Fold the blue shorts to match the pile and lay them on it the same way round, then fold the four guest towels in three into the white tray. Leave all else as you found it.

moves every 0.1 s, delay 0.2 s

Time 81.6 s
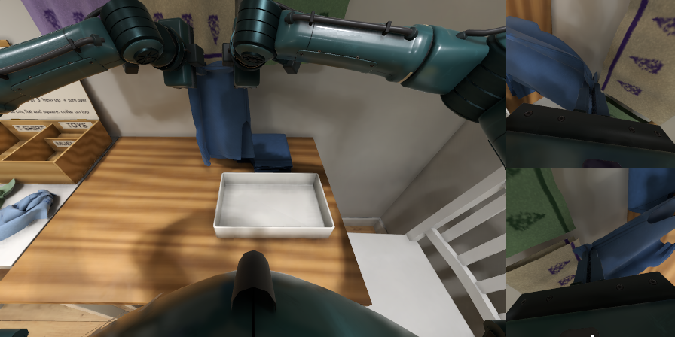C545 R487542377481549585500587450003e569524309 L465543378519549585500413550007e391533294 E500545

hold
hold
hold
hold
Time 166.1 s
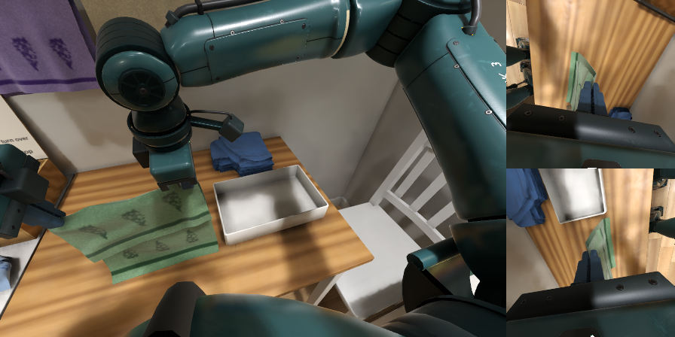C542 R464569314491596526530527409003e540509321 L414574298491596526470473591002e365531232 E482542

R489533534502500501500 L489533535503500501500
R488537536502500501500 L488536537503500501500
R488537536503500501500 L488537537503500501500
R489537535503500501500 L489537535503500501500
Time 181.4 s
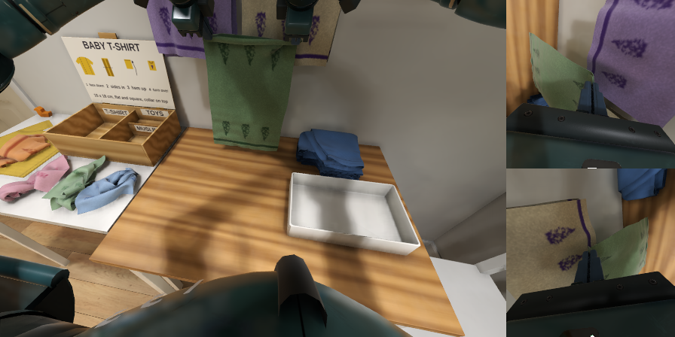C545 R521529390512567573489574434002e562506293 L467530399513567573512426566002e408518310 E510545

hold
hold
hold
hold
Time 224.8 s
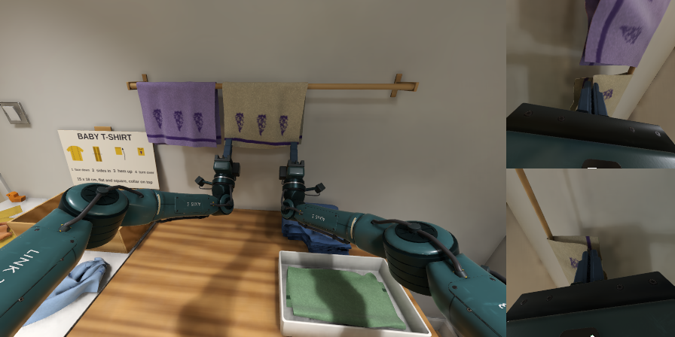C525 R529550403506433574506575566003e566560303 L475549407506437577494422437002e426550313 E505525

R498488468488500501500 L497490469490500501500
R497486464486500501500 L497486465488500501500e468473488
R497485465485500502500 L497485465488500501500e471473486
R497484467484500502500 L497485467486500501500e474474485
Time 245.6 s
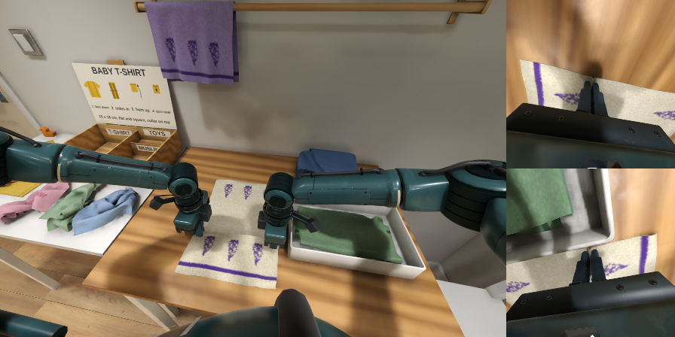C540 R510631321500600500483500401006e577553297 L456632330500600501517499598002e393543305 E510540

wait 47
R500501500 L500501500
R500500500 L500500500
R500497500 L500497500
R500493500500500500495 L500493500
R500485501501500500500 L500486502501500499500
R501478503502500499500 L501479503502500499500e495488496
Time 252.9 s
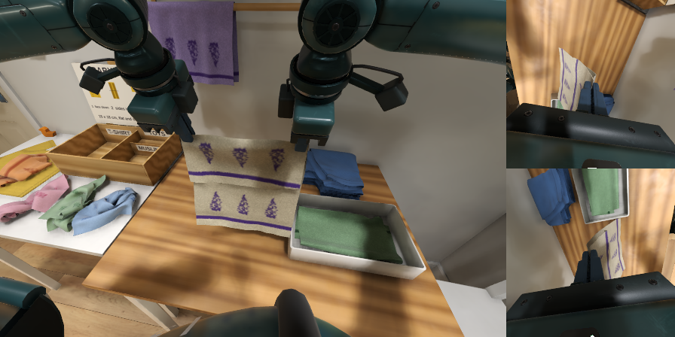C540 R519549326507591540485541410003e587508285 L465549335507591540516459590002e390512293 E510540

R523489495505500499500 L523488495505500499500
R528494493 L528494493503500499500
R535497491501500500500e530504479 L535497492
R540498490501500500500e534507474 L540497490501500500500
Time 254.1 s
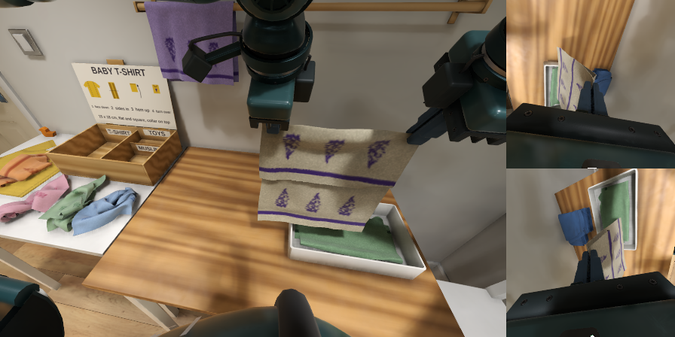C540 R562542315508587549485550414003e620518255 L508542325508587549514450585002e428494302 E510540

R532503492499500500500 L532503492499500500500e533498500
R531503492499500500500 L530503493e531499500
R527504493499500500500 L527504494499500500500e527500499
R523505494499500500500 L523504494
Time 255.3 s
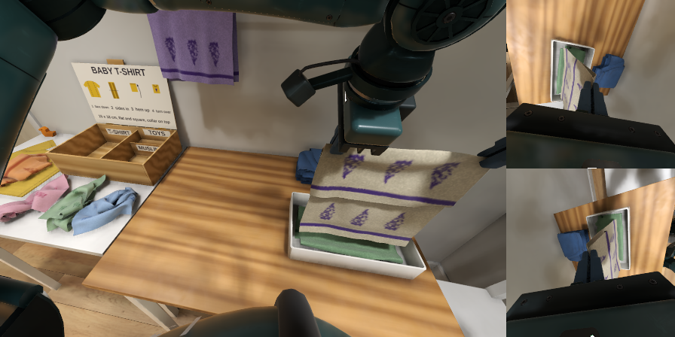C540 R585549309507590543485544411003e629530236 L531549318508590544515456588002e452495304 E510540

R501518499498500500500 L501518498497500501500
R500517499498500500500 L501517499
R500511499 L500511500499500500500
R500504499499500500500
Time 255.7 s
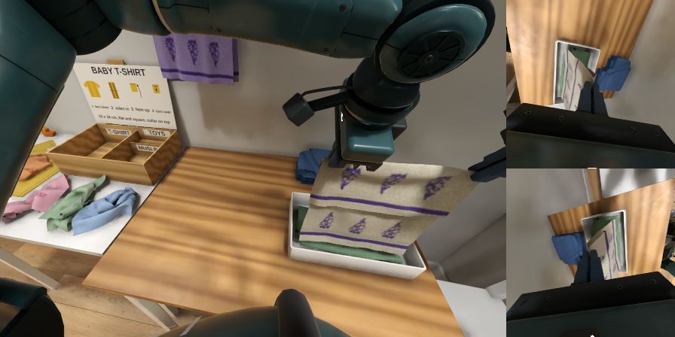C540 R586556309507591541485541410003e630532235 L532556318507591541515459590002e454499306 E510540

hold
hold
hold
hold
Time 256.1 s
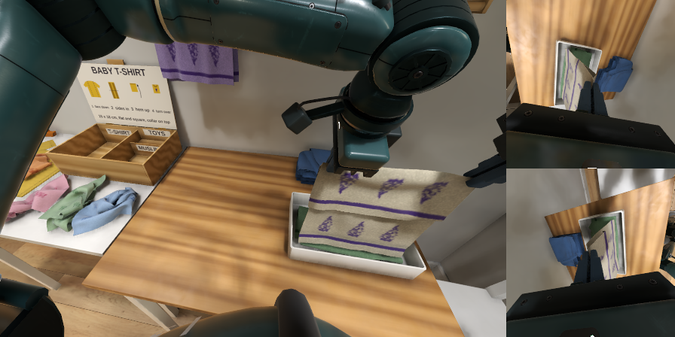C540 R586557308507591540485541410003e630532235 L532558318507591540515459590002e454499306 E510540

hold
hold
E497501
E479502
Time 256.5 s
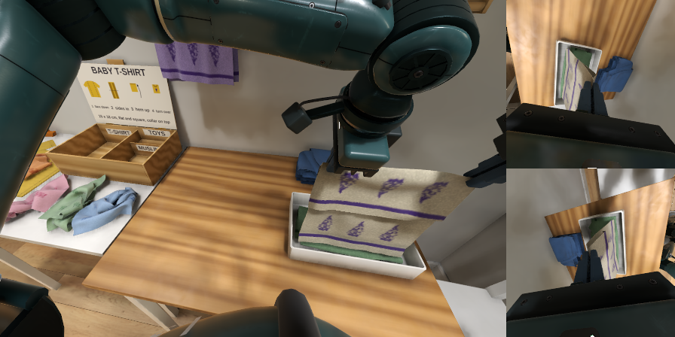C540 R586557308507591540485541410003e630532235 L532557318507591540515459590002e454499306 E510540

E450504
E420506
E405507
E410507
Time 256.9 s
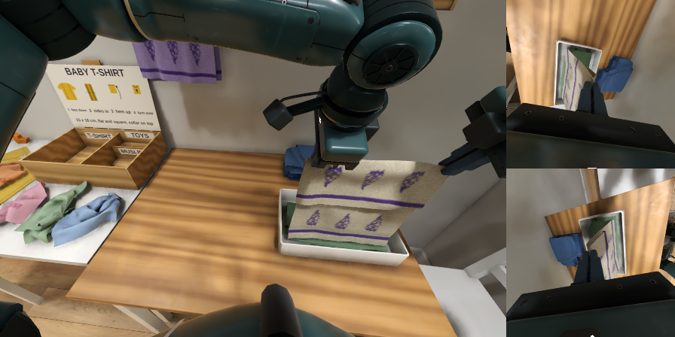C541 R572557322501591541499541409003e627532256 L517557322500591541501459591002e442499298 E501541

E436505
hold
hold
hold
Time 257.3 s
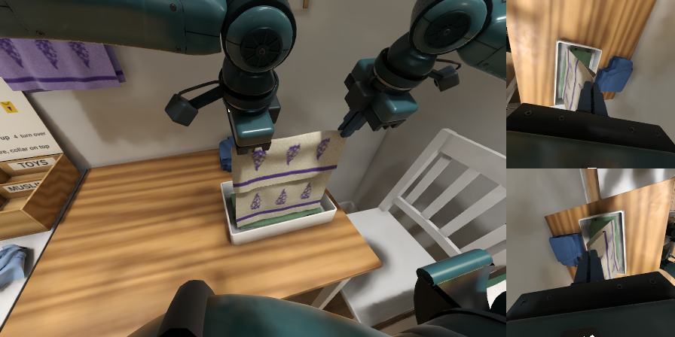C542 R539556341488591539528541413003e612532295 L487557325488591539472459587002e423498279 E483542

hold
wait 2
R500506500 L501507499e501499500
R500513500 L501513500e501502502
R499516504 L499516504e500505504
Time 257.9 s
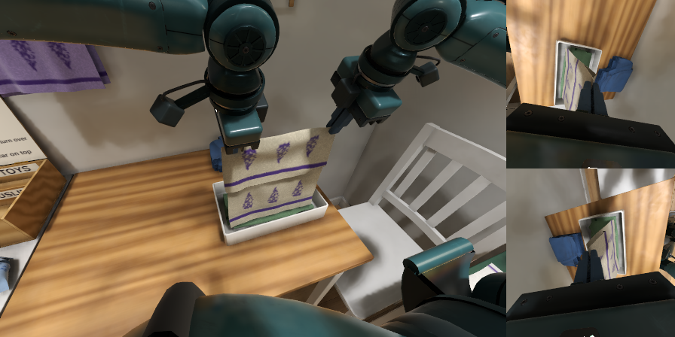C542 R537556341487591539529541413003e611532297 L486557324487591539471459586002e422498277 E482542

R497515509 L497515509e499508505
R495515514 L495515514e499509505
R494515518 L494515518e499511506
R494517520499500500500 L493516520499500499500e498513507
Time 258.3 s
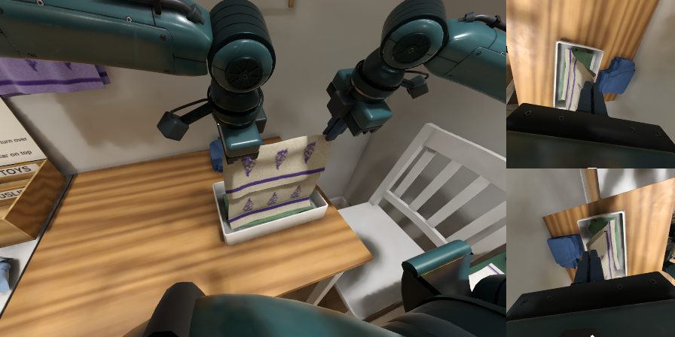C542 R537563344487592538529540413003e611533298 L485563327487591539471459586002e422501279 E482542

R493520521498500500500e491499511 L493519521497500499500e499515509
R493522522497500499500 L492522522497500499500e500517509
R492523523497500499500 L493524523497501499500e501519510
R492524523497500499500 L493524523497501499500e501520509
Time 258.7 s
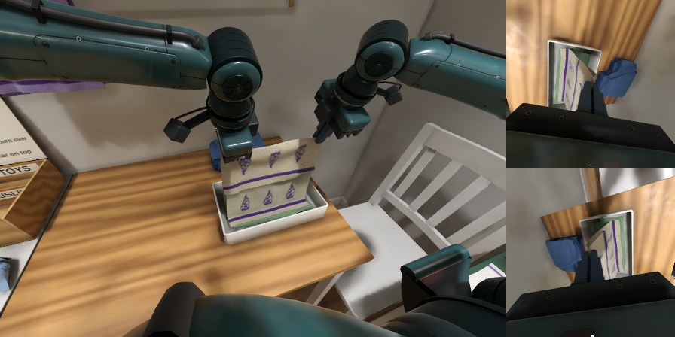C542 R534570352488592536529538412003e607534302 L482571335488592536471462588002e422507283 E482542

R493523523498500499500 L493523523497500499500e503519509
R493521522498500499500 L493522522498500499500
R493520521497500499500 L493520521498500499500
R493520520497500499500 L493519520497500499500
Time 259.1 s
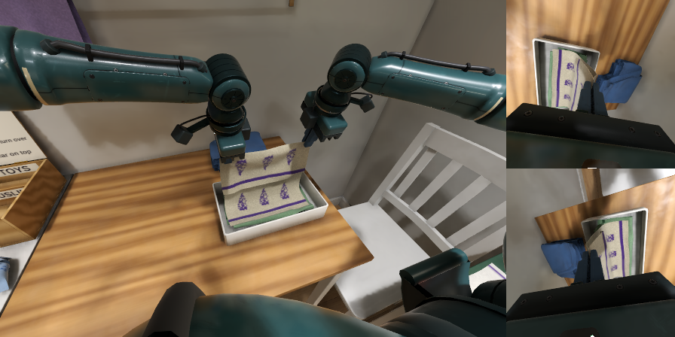C542 R531580362489594532530534411003e601535309 L479581345489594532471466589002e423516287 E482542

R494519520498500499500 L493519520497500499500
R494518519498500499500 L494519520497500499500
R494516517497500499500 L494517518497500499500
R496510511 L497511511
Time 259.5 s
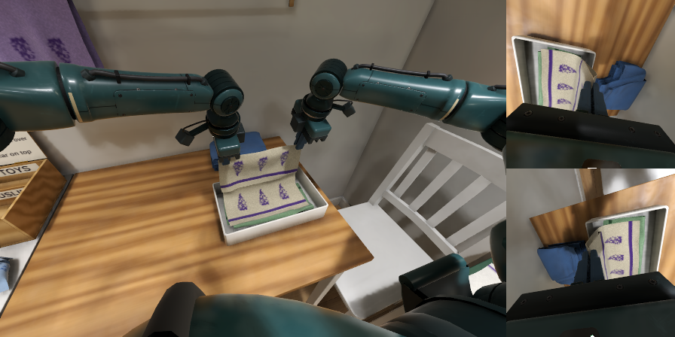C542 R528588371491595528530530409003e594537314 L476589353491595528470470591002e425524290 E482542

R499504504
L500499500
hold
hold
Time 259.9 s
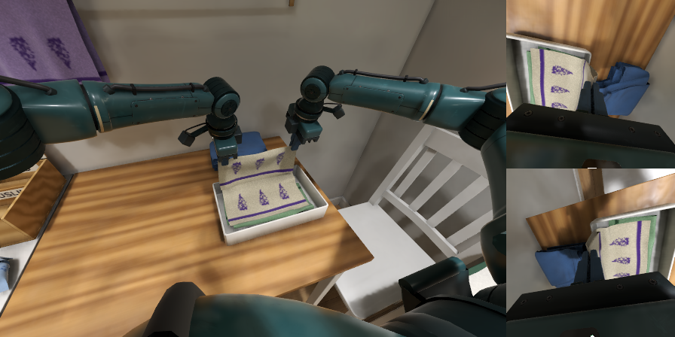C542 R527592375492596526531528409003e592538316 L475593357491596526470472591002e427527291 E482542

hold
hold
hold
R500503499499500500500 L500503499499500500500
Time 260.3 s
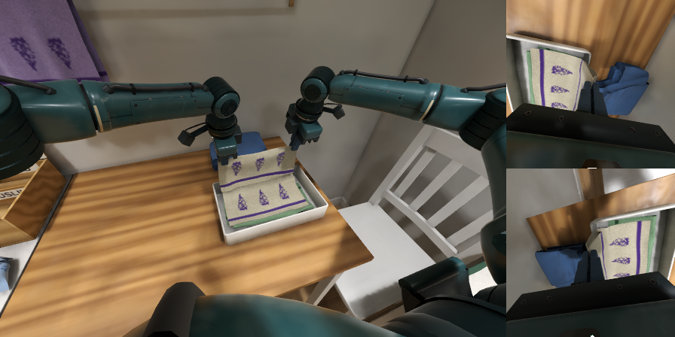C542 R527592374492596526531528409003e592538316 L475592357491596526470472591002e427527290 E482542

R500506498498500500500 L501507497498500499500
R501510496497500499500 L502510495498500499500
R502512493497500499500e500500500 L502512494497500499500
R504515488497500499500 L503515489496500499500
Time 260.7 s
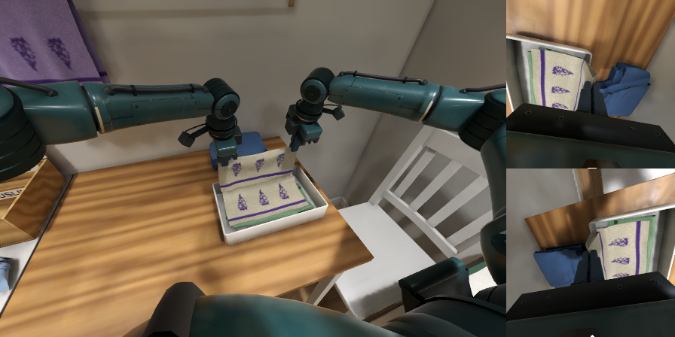C542 R527593374492597525531526408003e592539316 L475594357492597525470474592002e426528291 E482542

R506517484496500499500 L505518484496500499500e498504500
R507520480495500498500 L507520479496500499500e497504500
R508522477495500498500 L508521477495500498500e496506500
R508523475496500499500 L508523475496500498500
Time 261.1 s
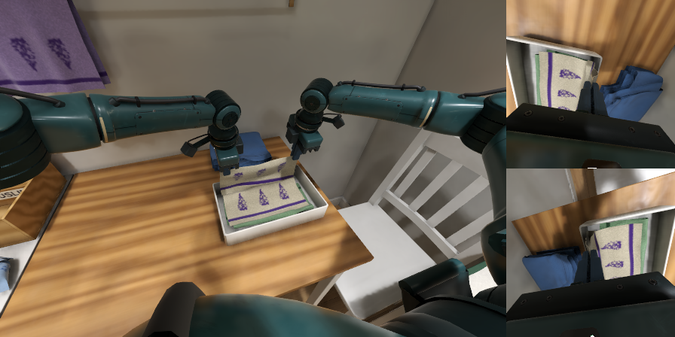C542 R529600368493598520531521407003e594540315 L477601351493598520470479593002e426530291 E482542

R508525474497500499500 L508525474496500499500
R509525474497500499500 L509525473497500499500
R509525474496500499500 L509525473497500499500
R508522476496500499500 L508523476497500499500
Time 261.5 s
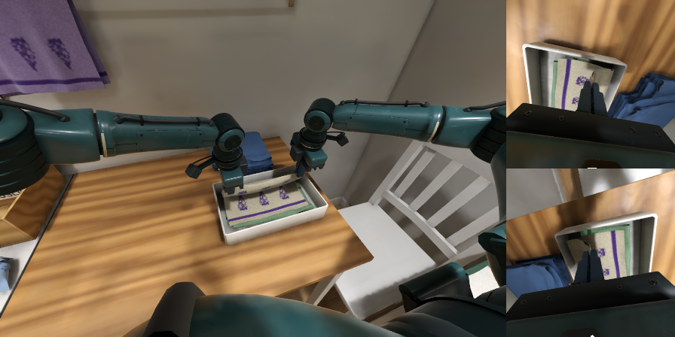C542 R532610358495599515531515406003e598543311 L480611341495599514469485594002e424534291 E482542

R507521478497500499500 L507520478496500499500
R506518481497500499500 L506517482496500499500e502507501
R505515485 L505514486497500499500e503505501
R504512488498500499500 L504513488498500499500
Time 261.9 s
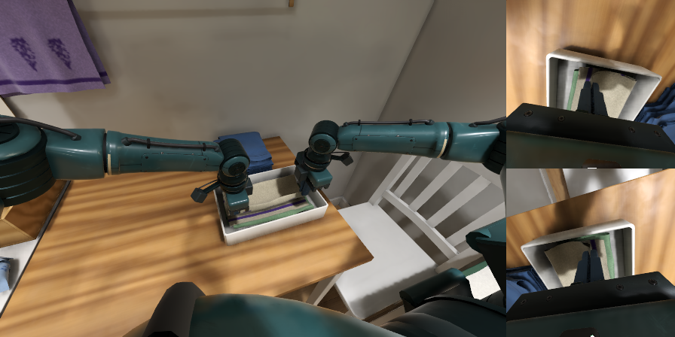C542 R535620348497599510531510406003e601546309 L483620331497599510469490594002e424538291 E482542

R503510491497500499500 L503511490498500499500
R502505495 L501505494
hold
L500500500
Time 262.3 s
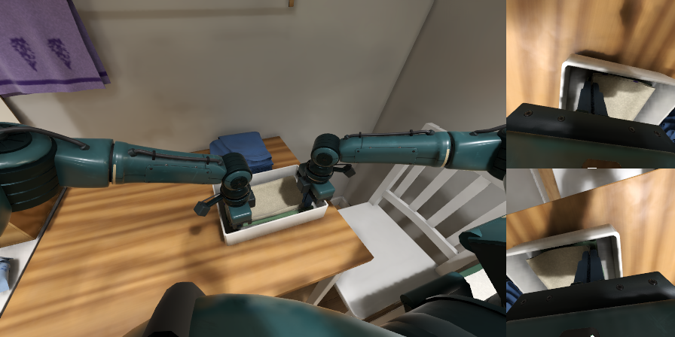C542 R537624344498600506532507405003e602547308 L485625326498600507469493595002e424540292 E482542

hold
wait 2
R500500499500500500510 L501500499499500500510
R500500498499500500516 L501500499499500500516
L501499499
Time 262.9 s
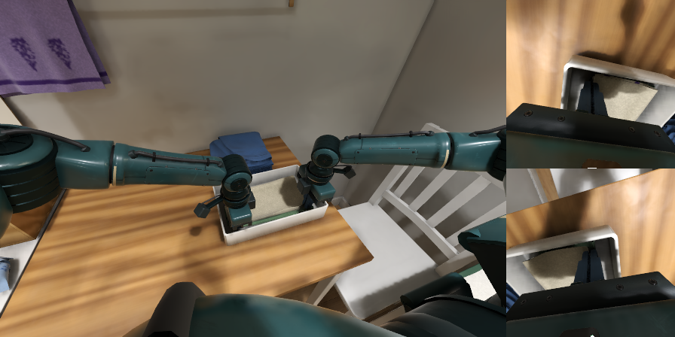C542 R537625343498600506532507405003e602547308 L485625326498600507469493595002e424540292 E482542

R501498499499500499500 L500498498499500499500
R501491498499500499500 L500491498
R500483498499500500516 L500483498499500500500
R500475498499500500500e503489498 L501475498499500500500
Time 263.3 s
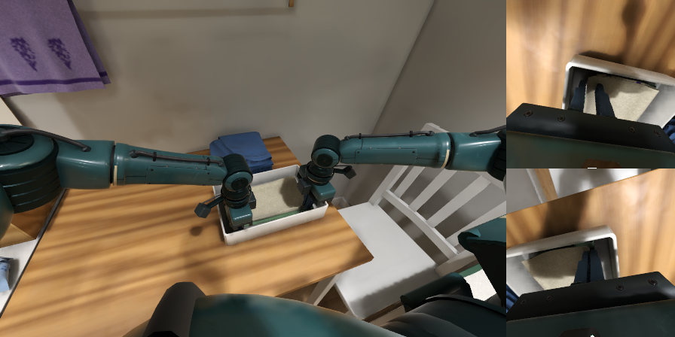C542 R537624343499600505532505405008e602547308 L485625325499600505469495595018e424540291 E482542

R500472499 L500472499499500500503
R497473501505500501500 L497473502505500502500
R494476504511500504503 L494476504511500504500
R489477507514500505500 L489477506515500504500e494472494
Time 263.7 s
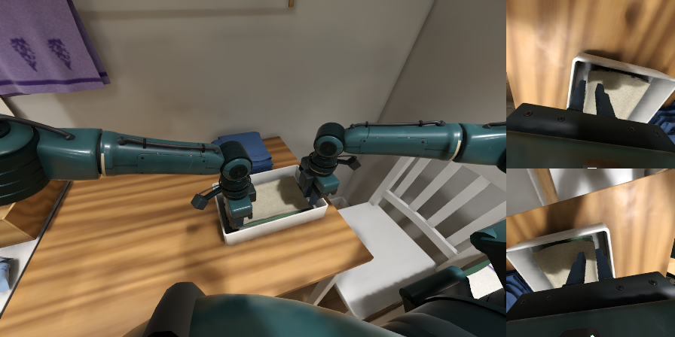C542 R537614342498600505532505405020e604543306 L485614325498600505469495595021e422533291 E482542

R483478508515500505500 L484477508515500504503e492471492
R477478510515500505500 L478477510515500505500
R473478511516500505503 L474478511515500505500
R469479512515500505500 L470478512515500505500
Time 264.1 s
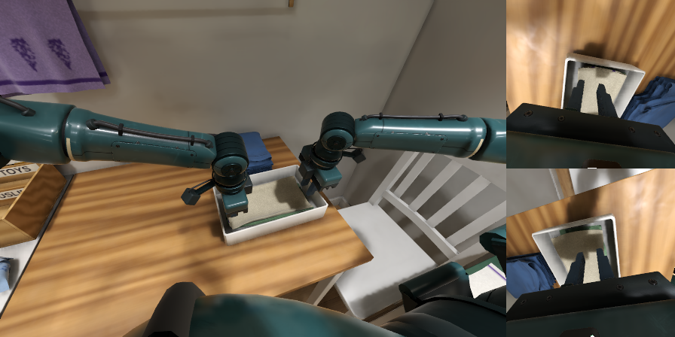C542 R531604345492596525531526408023e605541305 L480604328492596525470473592024e419522287 E482542

R465480513515500505500 L467479513514500505500
R461480514515500505500 L463480514515500505500
R462482513514500505500e475494520 L464481514514500505503
R475489509509500503500e484494513 L476488508509500503500
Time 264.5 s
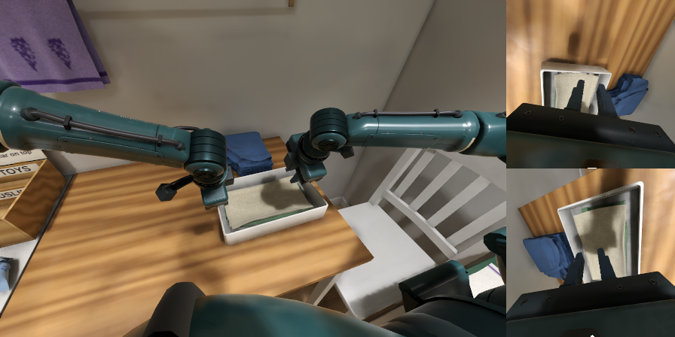C542 R518595350485588545528548417026e598541312 L467595333485588545473452583024e410514282 E482542

R490495504e494497505 L491495503
Re499502501 Le502497500
hold
hold
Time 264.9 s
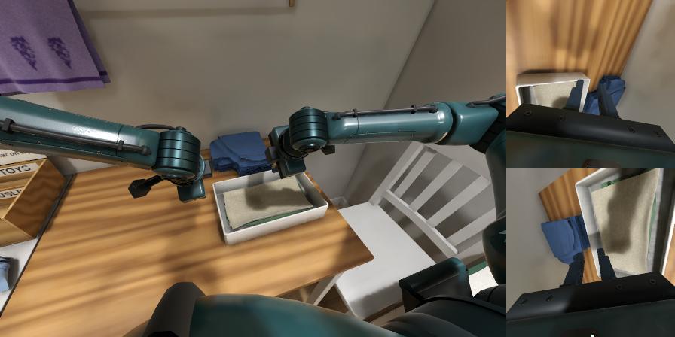C542 R509590353482582554526557422026e594539315 L459590336482582555475442578027e407511279 E482542

hold
hold
hold
B500501500
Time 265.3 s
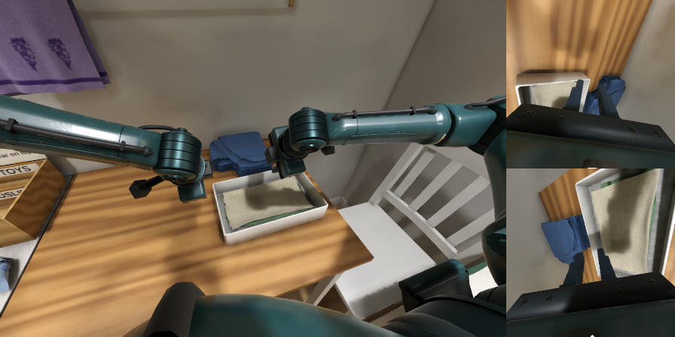C542 R509591353482582554526557422026e594540315 L459591336482582555475442578027e407512279 E482542

B500506500
B500513500
B500520500
B501526500
B501530499
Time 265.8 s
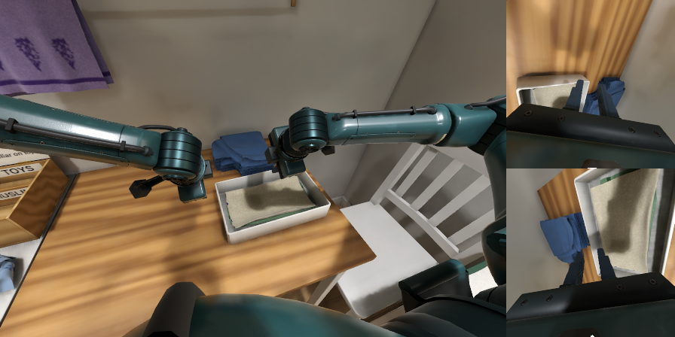C542 R509591353482582554526557422026e593540315 L459591336482582555475442578027e407512279 E482542

B501534499
B500535499
B500535500
B500534500
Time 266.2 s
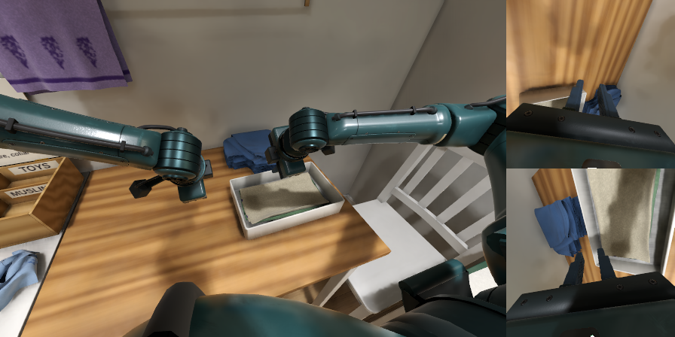C542 R509591353482582554526557422026e594540315 L459591336482582555475442578027e407512279 E482542

B501531500
B501527500
B500520500
B500514499
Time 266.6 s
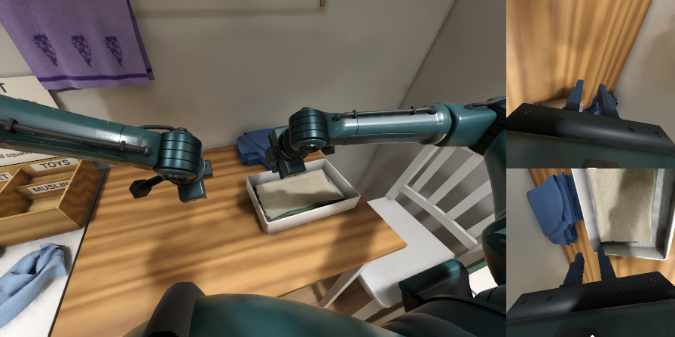C542 R510591353482582554526557422026e594540315 L459591336482582555474442578027e407512279 E482542

B500507499
hold
B500501501
B500502500
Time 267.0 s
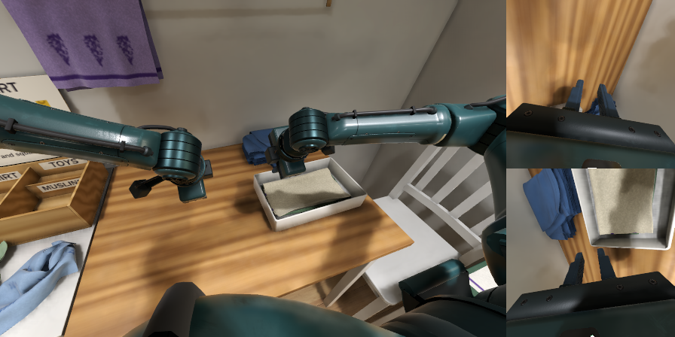C542 R509591353482582554526557422026e594540315 L459591336482582555475442578027e407512279 E482542

B500503500
B500504500
B500505500
B500506500
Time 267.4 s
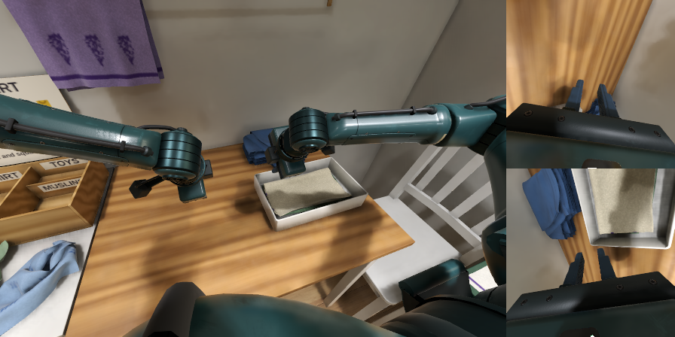C542 R509591353482582554526557422026e594540315 L459591336482582555475442578027e407512279 E482542

B500507500
B500508500
B500508500
B500508500
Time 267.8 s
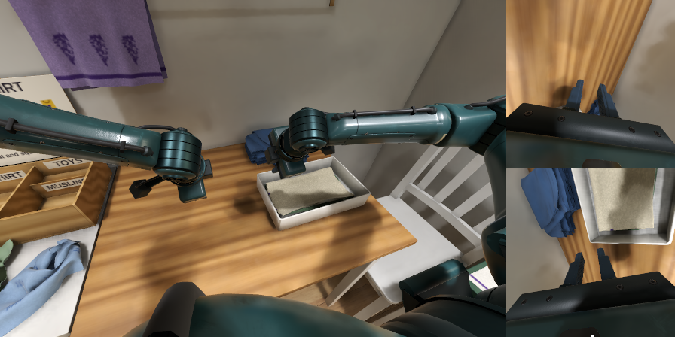C542 R509591353482582554526557422026e594540315 L459591336482582555475442578027e407512279 E482542

B500509500
B501510500
B501511500
B500510500
